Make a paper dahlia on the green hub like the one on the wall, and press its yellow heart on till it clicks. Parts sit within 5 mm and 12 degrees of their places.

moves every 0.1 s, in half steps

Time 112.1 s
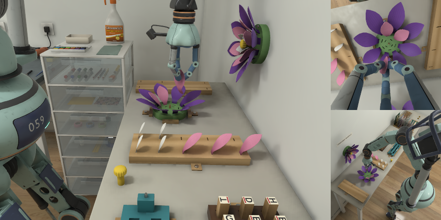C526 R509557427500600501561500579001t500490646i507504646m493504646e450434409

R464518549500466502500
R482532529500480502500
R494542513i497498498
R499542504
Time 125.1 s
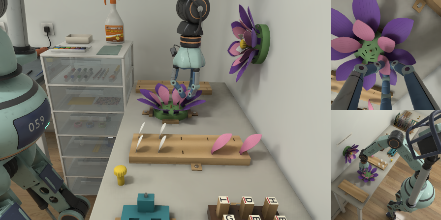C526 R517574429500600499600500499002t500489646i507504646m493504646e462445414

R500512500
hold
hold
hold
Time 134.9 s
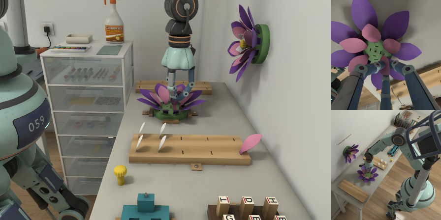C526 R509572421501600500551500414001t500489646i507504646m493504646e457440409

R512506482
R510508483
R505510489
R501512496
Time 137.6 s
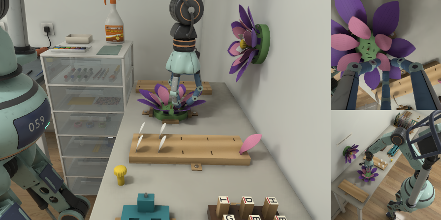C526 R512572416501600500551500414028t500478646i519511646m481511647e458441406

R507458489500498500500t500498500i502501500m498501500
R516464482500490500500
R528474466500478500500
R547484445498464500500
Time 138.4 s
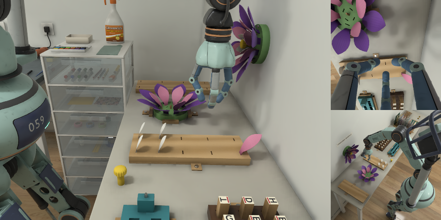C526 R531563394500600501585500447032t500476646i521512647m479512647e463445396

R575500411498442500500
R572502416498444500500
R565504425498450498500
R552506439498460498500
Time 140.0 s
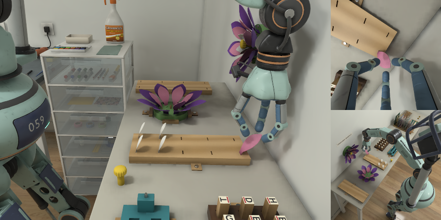C526 R551571369500600500600500499032t500476646i521512647m479512647e475467384

R500524500t500505500i496498500m504497500
R500520500
R500514500t500505500i496498500m505498500
R500510500t500505500i496497500m505498500
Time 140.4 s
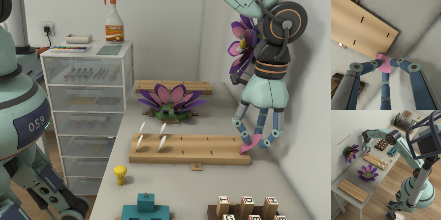C526 R551575369500600500600500499022t500482646i517510647m483510647e476470384

R500506500t500505500i496497500m505498500
Rt500505500i496497500m505497500
Rt500505500i495498500m505497500
R500502500t500505500i495498500m505497500
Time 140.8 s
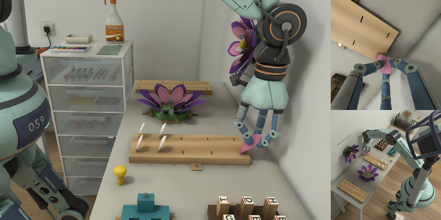C526 R551576369500600500600500499010t500488647i512507647m489507647e476470384

Rt500505500i495498500m505497500
Rt500499500i495497500m505497500
R500500500i495496499m506496499
Ri494496499m502498498
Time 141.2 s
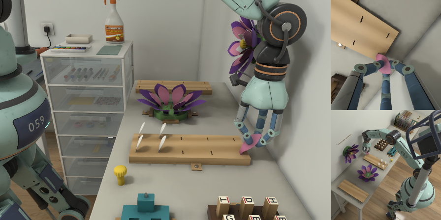C526 R551576369500600500600500499005t500487647i508505647m493505648e476470384

R500500500t500505498i497497497m504497497
R500498500i498498498
R500496500m504497498
R502492500
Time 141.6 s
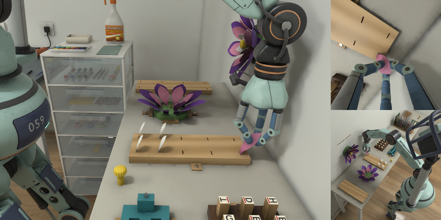C526 R551575369500600500600500499003t500488647i507505647m493504647e476470384

R502488500500498500500
R500472500
R500454500
R500436502
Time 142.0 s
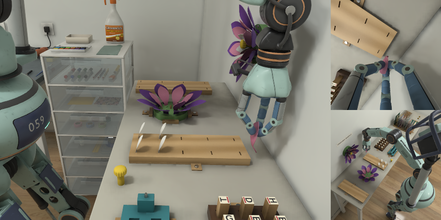C526 R551568369500600500600500500001t500490646i508504647m494504647e475466384

R499426504500504500500i496498498
R488434514500514500500m503498498
R477450525500528500500
R463466543500546502500
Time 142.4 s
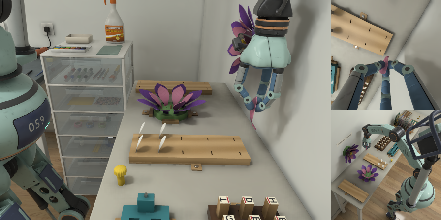C526 R548554374501600500599499484001t500490646i507504647m494504646e470457386

R449478559500562502500
R441490570500574500500
R435496575502580500500
R434498577502584500500
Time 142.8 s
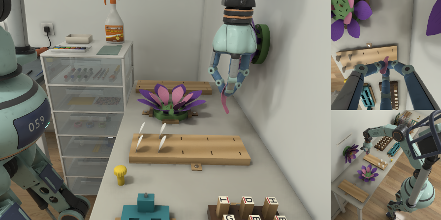C526 R534552389501600500575499433001t500490646i507504647m494504646e462444393

R434500579502586500500
R434500577502584500500
R434500577502584502500
R436500577502584502500
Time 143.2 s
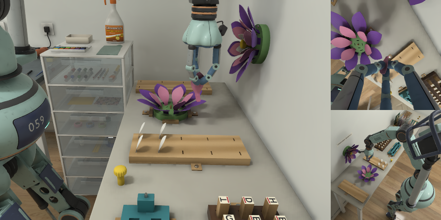C526 R519552406501600500520500402001t500490646i507504647m494504646e453435400

R436502577502584500500
R437506573500580500500
R442510566500572502500
R457520554502558502500
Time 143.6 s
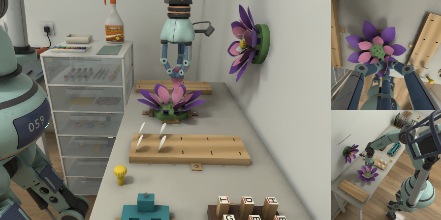C526 R506554422501600499464499407001t500490646i507504647m494504646e446430407

R469530538502542500500
R485544520500524500500
R493554507
R500552502
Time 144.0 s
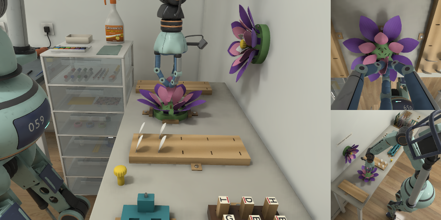C526 R503564426500600499450499413001t500490646i507504647m494504646e449433410

R500538500
R500520500
hold
hold
hold
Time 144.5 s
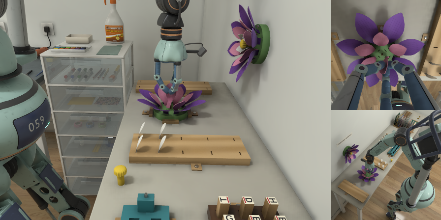C526 R503568426500600499451499413001t500490646i507504647m494504646e452436411

hold
R497506496
R495510493502498500500
R495510495
R498508498
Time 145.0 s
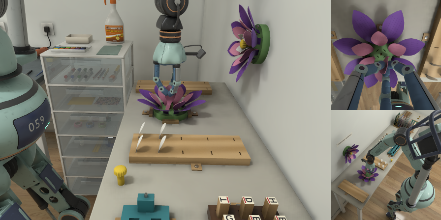C526 R502570425500600500451500413001t500490646i507504647m494504646e453436410

R500508500
R500508498
R497506492
R492502485
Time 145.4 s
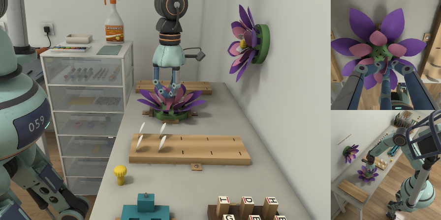C526 R502571424500600500451500413001t500490646i507504647m494504646e454437410

R489500481
R490500483
R490502483
R490504483
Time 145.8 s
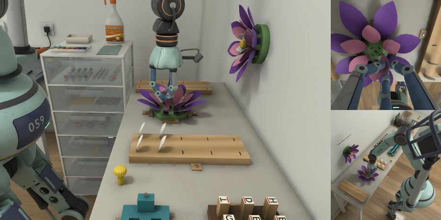C526 R500571420501600500451500413001t500490646i507504647m494504646e453436408

R492506483
R492508483
R495510491i497498498m504497498
R497512496
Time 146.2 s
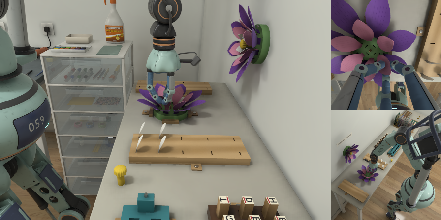C526 R498573417501600500451501413002t500490646i507505647m494504647e453436407

R500514498
R500512500
R500506500
R500502500
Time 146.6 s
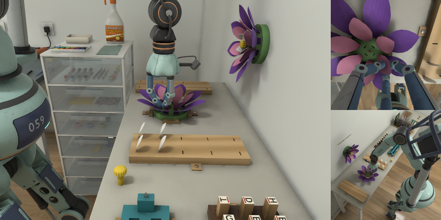C526 R498575417501600500451500413002t500490646i507505647m494504647e454437407

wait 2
Rt500502499i497498498m503498498
Rt500501500i499499500m501499500
Rt500499500i501501500m499501500
Rt500497500i503502500m497502500
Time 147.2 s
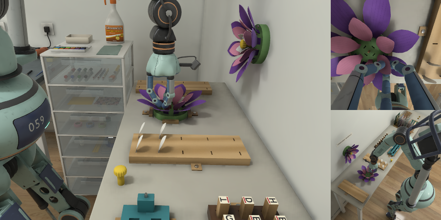C526 R498575417501600500451500413003t500489646i508505647m493505647e455437407

Rt500495500i505502500m495502500
Rt500487500i512506499m487507499
Rt500490500i509505500m489505500
Rt500495500
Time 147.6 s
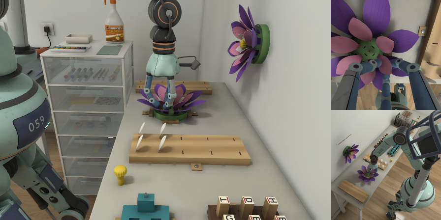C526 R498575417500600500451500413026t500477646i518510647m482511647e455437407

Rm497501500
hold
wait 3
R500498500
R497496496
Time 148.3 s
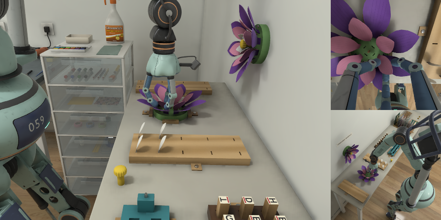C526 R498575417501600500451500413028t500478646i519511647m481511647e454437407

R492484487
R489472481
R490462483500496500500
R494462489500488502500t500501500i499499500m501500500
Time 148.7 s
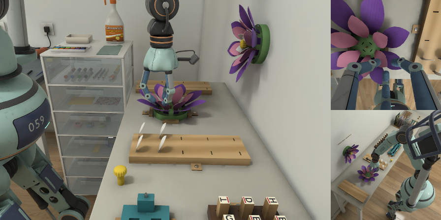C526 R496570414501600500452501412028t500478646i519511647m481511647e450433405

R494472483498470502500t500503499i496497498m504498498
R491484475498450500500t500503500i498498500m503498500
R490490467500432500500t500502499i497498499m503498499
R487494461500420500500t500501501i500500501m500500501
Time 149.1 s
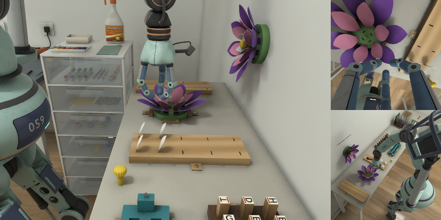C526 R494565409500600500487500401022t500481646i516509646m484509646e446430402

R487496459500416500500t500502499i497499499m502499499
R484498458498414500500t500499501i500501501m499501501
R486500457498414500500t500500501i501501500m500500501
R486500457498414502500t500499501
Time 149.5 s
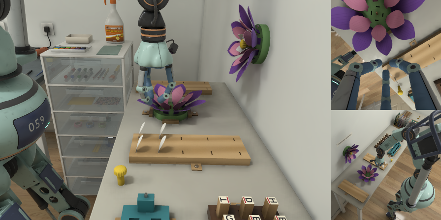C526 R491564399500600500549500413021t500481647i515509646m484510646e444428398

R487500459498416502500
R485502460500414500500
R485504460500414500500
R487504461498418500500
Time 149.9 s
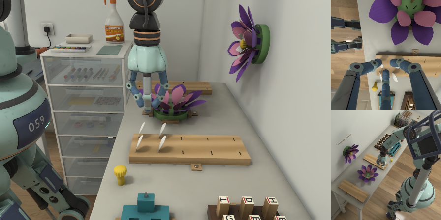C526 R488565390500600500592500460022t500481647i516510646m484510647e443428394

R490506467498432500500
R491510475498446500500
R494520487500470500500
R499526494500488500500
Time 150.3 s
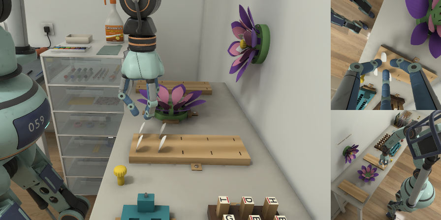C526 R486567385500600500600500499022t500481647i516510646m484510647e444429391

R500518498
R500506500
hold
hold
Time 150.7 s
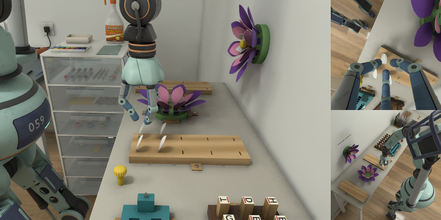C526 R486570385500600500600500500022t500481647i516510646m484510647e446430391

hold
R500508500
R500516500
R500522500
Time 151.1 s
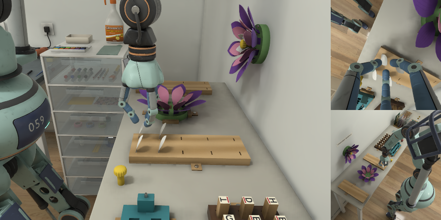C526 R486572385500600500600500500022t500481647i516510646m484510647e447431391

R500524500t500506500i496498501m505497500
R500520500
R500514500t500506500i496497500m505497500
R500510500t500506499i495496499m505497499
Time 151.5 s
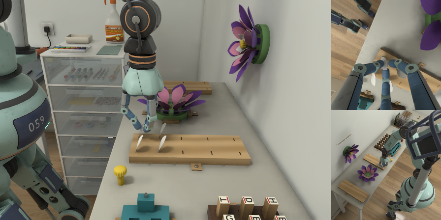C526 R486576385500600500600500500011t500487647i513508647m489507647e450434390

Rt500506500i495496500m505497500
R500502500t500505500i495497500m505497500
Rt500499500i495498500m505497500
Rt500501499i498499499m502499499
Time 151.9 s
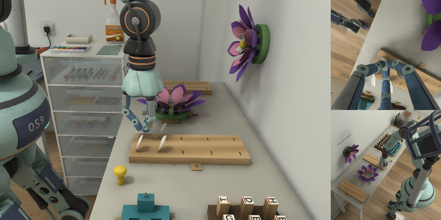C526 R486576385500600500600500500003t500489647i508505647m493504648e451434390

Rt500505498i496497497m504497497
R500500500t500506498
R500496500t500505498i497498498m503498498
R500492500m503497498
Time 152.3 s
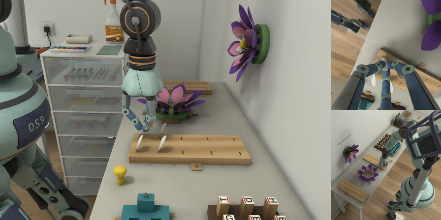C526 R486576385500600500600500500001t500491647i507505647m493505647e451434390

R500486500
R500472500i497497498
R500456500
R500440502
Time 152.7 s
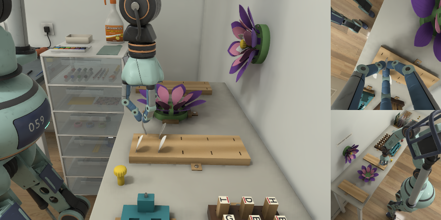C526 R486566385500600500600500500001t500491647i507504646m494504647e443428392

R501432504500502502500
R509440519500510502500
R519456538500520500500
R533472562500532500500
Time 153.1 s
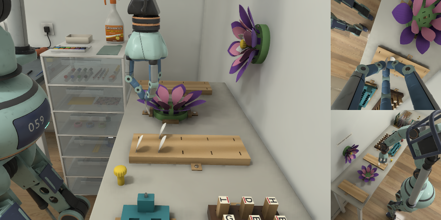C526 R489556391500600500599500489001t500491647i507504646m494504647e437424394

R541482583500544500500
R547492597500550500500
R550498602502552498500
R547504599502552498500
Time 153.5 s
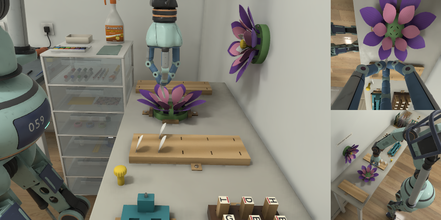C526 R499555412500600499588499453001t500491647i507504646m494504647e441426402

R544512591502550500500
R536522576502540500500
R525532551500526498500
R514544526500514498500
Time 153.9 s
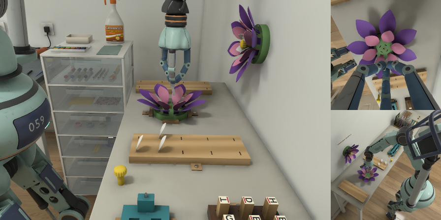C526 R506561426500600498573499432001t500491647i507504646m494504647e449433410

R505552507502506500500
R500550500
R500540500
R500522500
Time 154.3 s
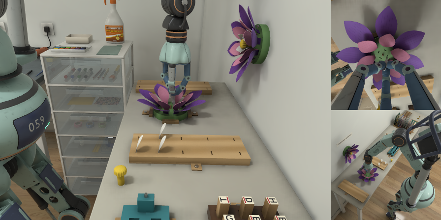C526 R506570427500600499572500430001t500491647i507504646m494504647e455438412

hold
hold
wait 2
R498506500500498500500
R496512501502498500500
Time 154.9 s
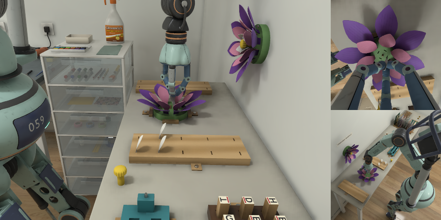C526 R506571427500600499572499431001t500491647i507504646m494504647e456439412

R498514500
R502510498
R507506493
R511502490
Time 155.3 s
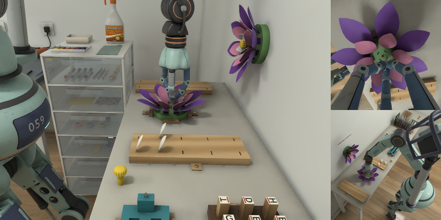C526 R506573426500600500572500431001t500491647i507504646m494504647e457440412

R512502486
R512504486
R509508493
R504512497
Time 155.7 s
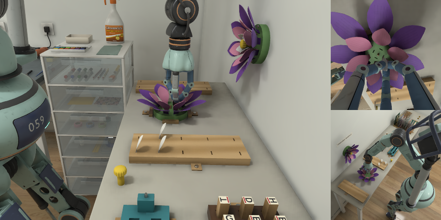C526 R509574424500600500572500431001t500491647i507505646m494504647e458442411

R500512500
R500512500
hold
R500502500
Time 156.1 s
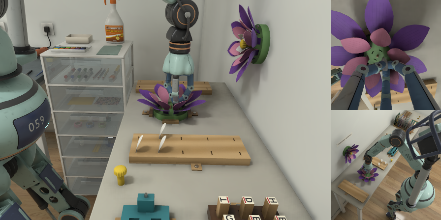C526 R509577424500600500572500431001t500491647i507505646m494504647e460443411

hold
hold
Rt500503499i499498499m501498499
Rt500501500i500499500m501499500
Rt500499500i501501500m499501500
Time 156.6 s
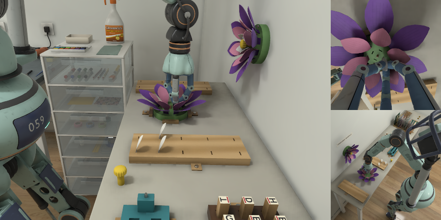C526 R509576424500600500572500431002t500491647i508505647m493505647e460443411

Rt500497500i503502500m497501500
Rt500495500i504502500m495502500
Rt500493500i506503500m493503500
Rt500496500i504502500
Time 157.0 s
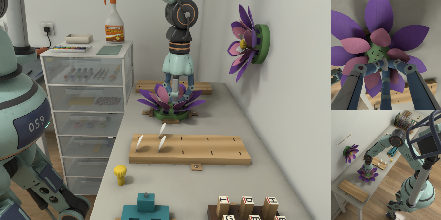C526 R509576424500600500572500431011t500485647i511507647m489507647e460443411

Rt500498499
Rm499501500
R500498500m499501500
R502494498
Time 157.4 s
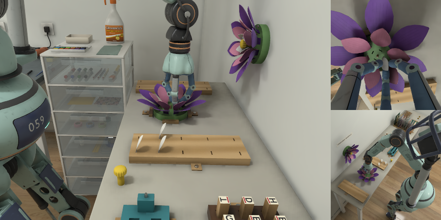C526 R509576424500600500572500431016t500484646i514508646m486508647e459442411

R505478495
R509462491500498500500
R505454489500496500500
R498456484500494500500t500497500i503501500m498501500
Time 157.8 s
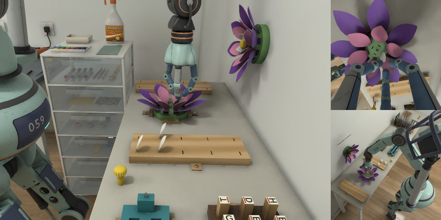C526 R510568422500600500574500433017t500483646i514508647m486508647e456439409

R491468463500482500500
R482482440498466500500
R475490415498450500500
R470494397500440500500
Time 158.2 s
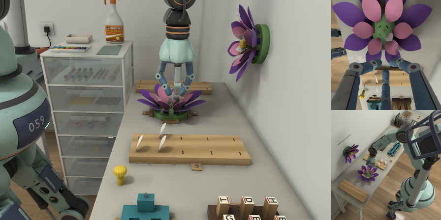C526 R506564407500600500590500457022t500481646i516509647m484509647e451434403

R470500395500440500500
R470504399498442500500
R477508420496454501500
R482510444498466500500
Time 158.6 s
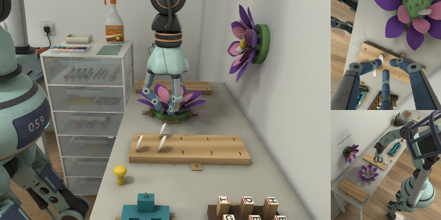C526 R500565387501600500600499494022t500481646i516509647m484509647e448432393

R490520471498482502500
R499528490
R502520500498498500500
hold
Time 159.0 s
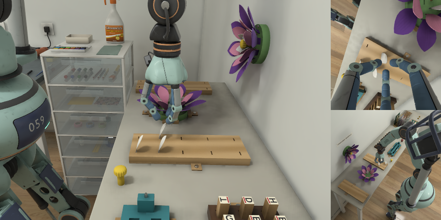C526 R499569385500600499600500500022t500481646i516509647m484509647e451434391

hold
hold
hold
R500510498502500500500
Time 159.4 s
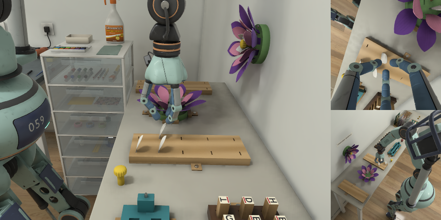C526 R499569385500600500600500500022t500481646i516509647m484509647e451434391

R500522498502502500500
R500526500
R500524500t500504500i496498500m505497500
R500520500
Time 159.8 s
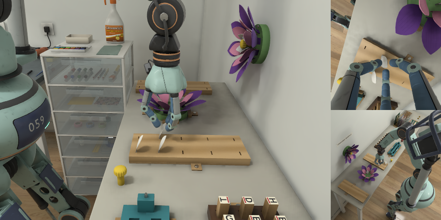C526 R499575385500600500600500499018t500483646i515509647m486508647e454437391

R500514500t500504500i496498500m505497500
R500508500t500504500i496497500m505497499
R500504500t500504500i496497500m505497499
R500502500t500504500i495497500m505497500
